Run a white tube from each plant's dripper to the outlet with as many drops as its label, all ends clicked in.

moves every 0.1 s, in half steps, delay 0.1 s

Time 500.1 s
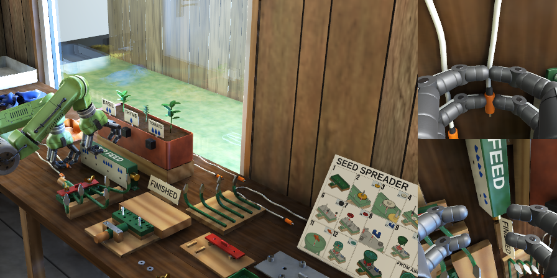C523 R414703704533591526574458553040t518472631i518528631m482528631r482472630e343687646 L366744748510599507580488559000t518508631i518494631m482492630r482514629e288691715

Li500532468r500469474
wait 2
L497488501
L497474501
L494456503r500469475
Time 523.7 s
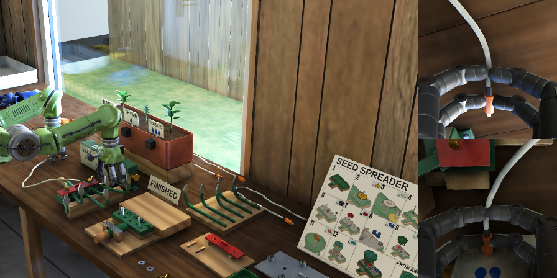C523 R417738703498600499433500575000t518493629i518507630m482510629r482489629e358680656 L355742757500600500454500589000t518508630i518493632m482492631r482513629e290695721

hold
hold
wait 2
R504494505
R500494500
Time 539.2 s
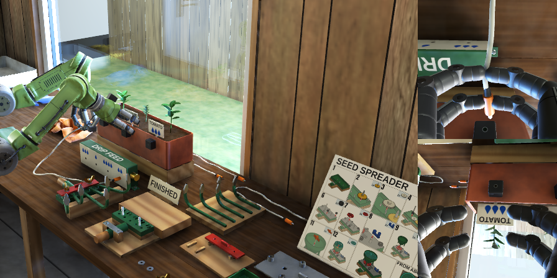C523 R435685706561567542437509577041t519471631i518529630m482529631r482471631e344686643 L385710760500600500431500572000t518505629i518491631m482491629r482512628e318672730

L519500518497516501500
L516498516500508500500i500533468
L511498513500504500500
R497498498 L508498510
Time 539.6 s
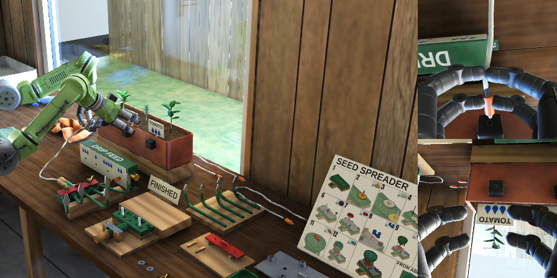C523 R435685706561567542437509577041t519471631i518529630m482529631r482471631e344686643 L389710763498600499439500579000t518505629i518490632m482491629r482512628e322668732

L507498508
L507496508
L507496511
L510496515
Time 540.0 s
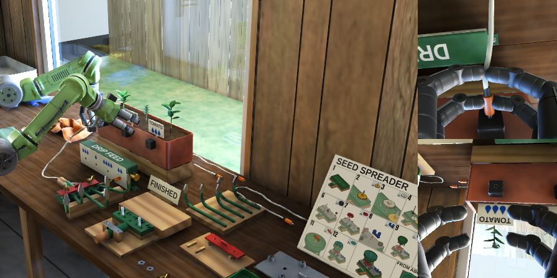C523 R435685706561567542437509577041t519471631i518529630m482529631r482471631e343686643 L390711765498600498439500579000t518505629i518490632m482491629r482512628e323665734

L513496517
L515496518
hold
hold
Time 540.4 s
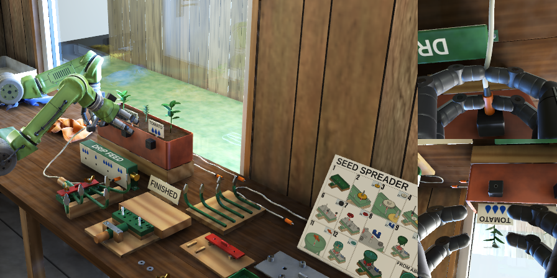C523 R434685706561567542437509577041t519471631i518529630m482529631r482471631e344686643 L392711766498600498439500579000t518505629i518490632m482491629r482512628e325662735

hold
L504498509
L500498504
L496498500
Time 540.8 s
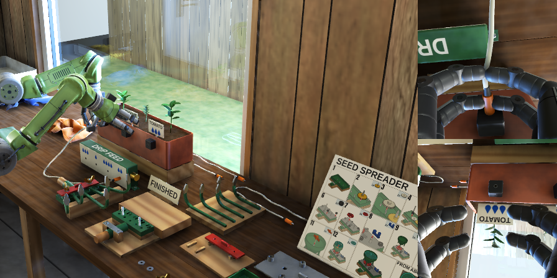C523 R434684706561567542437509577041t519471631i518529630m482529631r482471631e344686643 L392711766499600499439500579000t518505629i518490632m482491629r482512628e325663735

L493498496
L493498496
hold
hold
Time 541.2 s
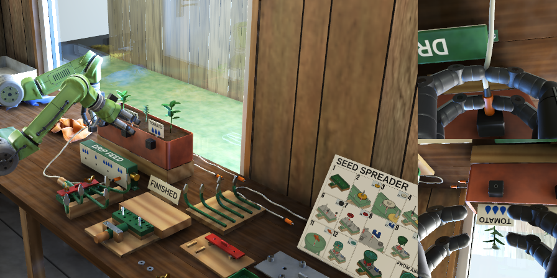C523 R435685706561567542437509577041t519471631i518529630m482529631r482471631e344686643 L392711766499600499439500579000t518505629i518490632m482491629r482512628e324665734

hold
Lt500480484i500532469m500531474
Lt500489490i500523479m500522484r500480486
Lt500508501i500501494m500500497r500499498
Lt500522502i500483499m500483502r500514502
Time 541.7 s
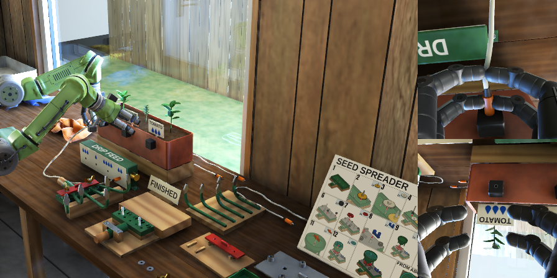C523 R435685706561567542437509577041t519471631i518529630m482529631r482471631e343686643 L391710766498600499439500579000t518505629i518490632m482491629r482512628e324665734

Lt500524503i500479500m500479502r500517503
L495498497t500519502i500479501m500479502r500518503
Lt500506500i500491500m500490500r500508501
Li500498500m500498500r500502500
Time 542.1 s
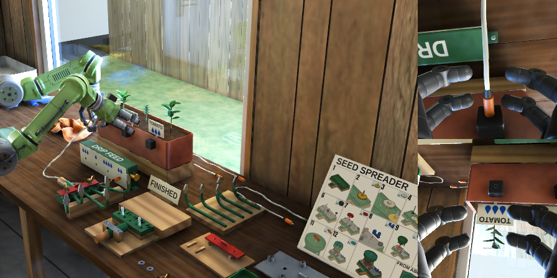C523 R435685706561567542437509577041t519471631i518529630m482529631r482471631e343686643 L391710765498600499439500579039t518528631i518473631m482473631r482527631e324665734

hold
hold
Lr500499500
hold
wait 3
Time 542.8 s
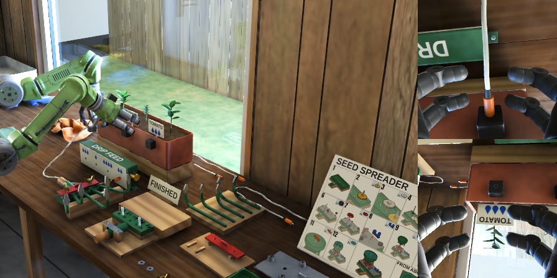C523 R435685706561567542437509577041t519471631i518529630m482529631r482471631e343686643 L391710765498600499439500579041t518529630i518471630m482471630r482529631e324665734

hold
R497496501 L496494500
R499486502 L496484500
R501474503 L496472500
R501464505503504502500 L497460498502506497500
R501458505507508504500 L497452498504514493500
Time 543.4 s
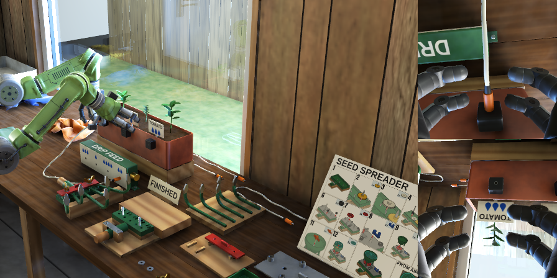C523 R435682707561567542437509577041t519471631i518529630m482529631r482471631e345685644 L391708766498600499439500579041t518529630i518471630m482471630r482529631e324664734

R500464507516518512500 L494452499507526488500
R497474505526528520500 L494456499510538483500
R497478505530534524500 L494458499514546480500
R495478504532534525500 L494456499516548481500
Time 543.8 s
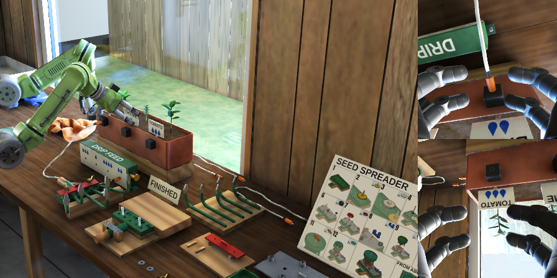C523 R436676708561567542444499583041t519471631i518529630m482529631r482471631e348682647 L391699765505600502451501587041t518529630i518471630m482471630r482529631e321665733

R496480507533534524500 L494456499520548482500
R496482507533536524500 L494458499522548483500
R495482509532536525500 L493458496523548484500
R494484510532536525500 L492456498525546485500
